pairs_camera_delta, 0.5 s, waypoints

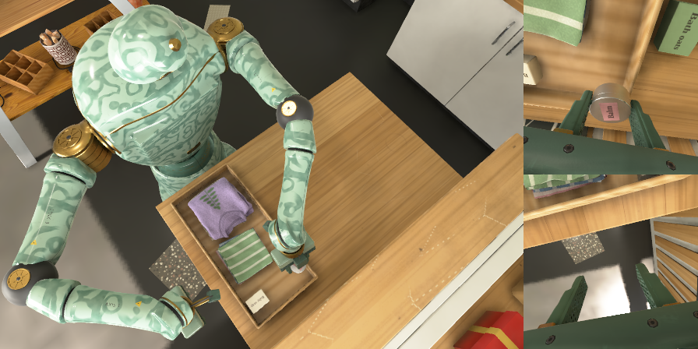R -185 359 826, 1 34 94, 61 74 -28, 66. L 103 259 895, 20 59 78, 84 -51 17, 49. Base. Camera 1011, -1 -34 -94

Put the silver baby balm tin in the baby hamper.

R: rotation rx=+0.0 ry=+0.0 rz=+0.6 | L: position x=-42 y=+46 z=-6 rotation rx=-0.4 ry=+1.1 rz=+2.6 grip=-9 | base forward=+0 left=+0 turn_left=+0.0
